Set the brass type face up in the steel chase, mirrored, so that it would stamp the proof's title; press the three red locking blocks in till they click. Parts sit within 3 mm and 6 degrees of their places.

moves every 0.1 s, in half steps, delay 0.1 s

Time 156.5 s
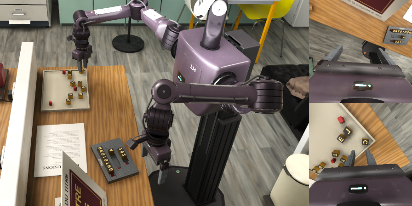C540 R431789656500600499555501584033e502703671 L519728440500600500455500589110e594654450

R493508519502512500500
R499506504
R502504500
hold
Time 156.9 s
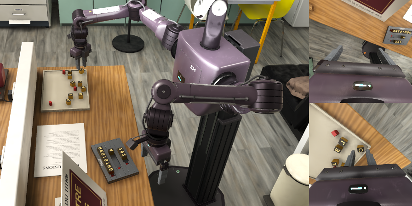C540 R429791660500600500562500579033e500703669 L519728440500600500455500589110e594654450

hold
R502498500
hold
R502498500500502500500
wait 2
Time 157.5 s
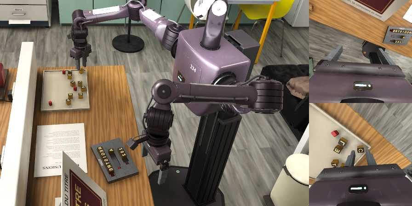C540 R429791661500600500562500578033e500703669 L519728440500600500455500589110e594654450

hold
R504498497
R505496495
hold
hold
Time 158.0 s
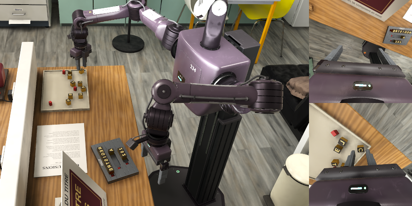C540 R430791660500600500562500578033e500703669 L519728440500600500455500589110e594654450

hold
R504506497
R506516497
R506520499
R504518499
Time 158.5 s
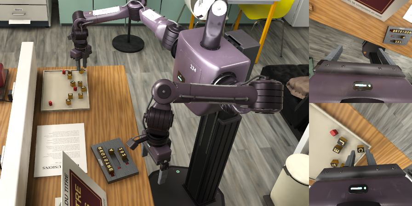C540 R430793660501600500562500578033e500703669 L519728440500600500455500589110e594654450

R504516499
R502510498
hold
R502498500
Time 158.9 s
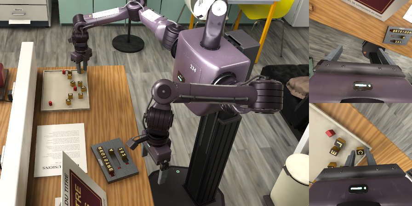C540 R430797660501600500562500578033e499703669 L519728440500600500455500589110e594654450

hold
hold
R502498500500500502467
hold
R504498497500500500500
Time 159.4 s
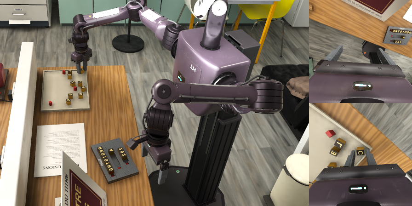C540 R430797660500600500562500578033e499703669 L519728440500600500455500589110e594654450

hold
R502498500
hold
R502496500
R504488499
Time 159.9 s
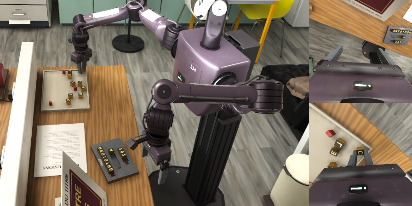C540 R430797660500600500562500578021e499703669 L519728440500600500455500589110e594654450

R502478500
R502468500
R506462497
R508462485
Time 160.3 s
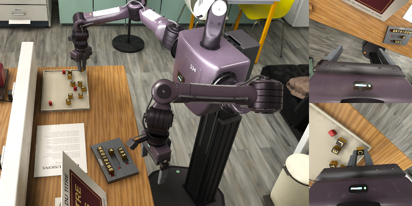C540 R430792660500600500562500578021e501703670 L519728440500600500455500589110e594654450

R514468470500502500500
R522480442500506500500
R532492416500508500500
R541496395500508500500
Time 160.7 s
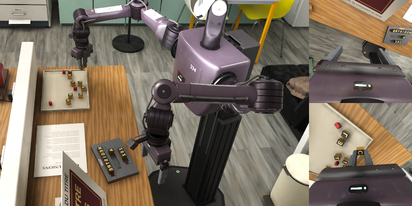C540 R433787651500600500565500576021e502703671 L519728440500600500455500589110e594654450

R546496384500510500500
R546498382500510498500
R547498380500510498500
R547498380498510500500e459488468 Le496500501
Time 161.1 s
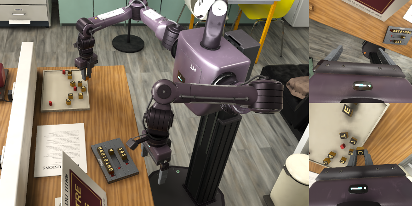C540 R441787629500600501569500572021e500703670 L520728440500600500455500589110e594654450

R545498380498510500500
R546496382500510500500
R547498382500510500500
R545498380498510500500e441478430
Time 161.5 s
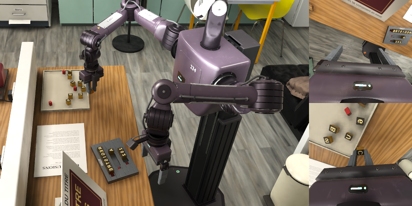C540 R451787602500600501575500566021e490700661 L520728440500600500455500589110e594654450

R545498380498510498500e439460412
R544496383500510500500e441466401
R546498382500510500500e448476392
R548500382500510500500e456476389
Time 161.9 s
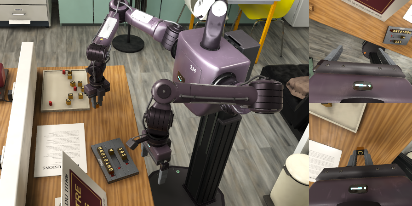C540 R462787572500600500580500560021e475693637 L519728440500600500455500589110e594654450

R544496383498510500500e467482384
R544498383498510500500e476492380
R546498384500512500500e486500377
R546496382498510500500e500490373
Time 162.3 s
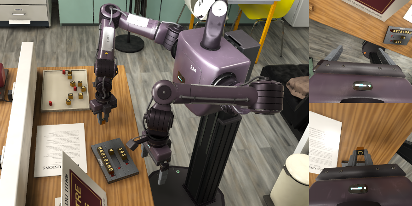C540 R472787546500600501585500553021e469690611 L520728440500600500455500589110e594654450

R546498384498510500500e510490377
R541498391498510500500e518502386
R539500403498508500500
R530504427498506500500
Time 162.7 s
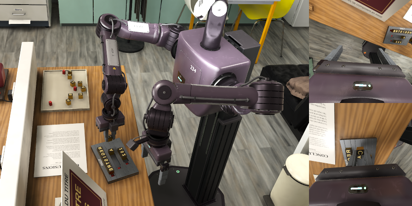C540 R480787523500600501588500547021e471689591 L520728440500600500455500589110e594654450

R520506455
R509506480500502500500
R501506496
R498506502
